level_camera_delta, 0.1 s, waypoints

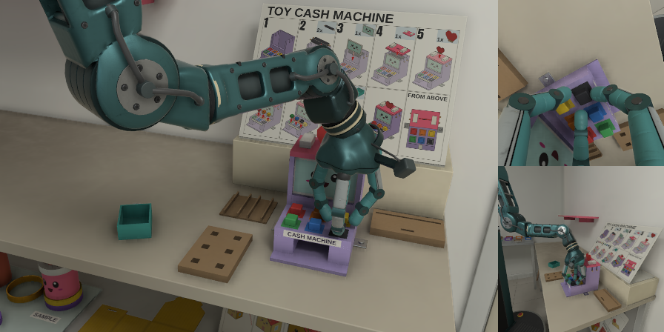R 154 382 643, 0 100 0, -98 0 -21, 29, tips 0 -23 153, 20 11 152, -20 12 153. Base. Camera 456, 1 42 91, 100 -3 0

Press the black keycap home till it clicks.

R500491500500500501496t500504500i497499501m504497500 B500500500
